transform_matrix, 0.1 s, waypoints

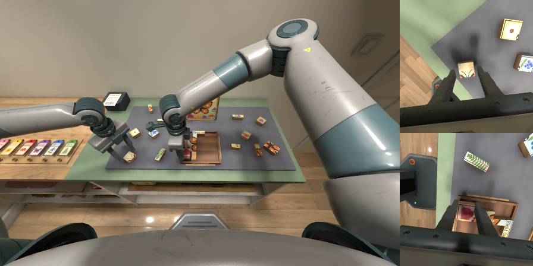R 430 82 78, 0 0 -100, 100 -2 0, 42. L 431 337 65, -1 0 -100, 88 -47 -1, 56. Base. Head 0 52. Camera 131 2 608, 61 0 -79, 0 -100 0
right matrix: 0.015 1.000 0.003 0.430 1.000 -0.015 0.001 0.082 0.001 0.003 -1.000 0.078; gripper: 0.042
left matrix: 0.472 0.882 -0.009 0.431 0.882 -0.472 0.003 0.337 -0.002 -0.009 -1.000 0.065; gripper: 0.056
base: 0.000 0.000 0.000
head: -0.003 0.908

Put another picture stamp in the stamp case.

right matrix: 0.017 1.000 0.004 0.431 1.000 -0.017 -0.001 0.081 -0.001 0.004 -1.000 0.061; gripper: 0.032
left matrix: 0.474 0.881 -0.008 0.431 0.881 -0.474 0.003 0.337 -0.001 -0.009 -1.000 0.058
head: 0.003 0.906
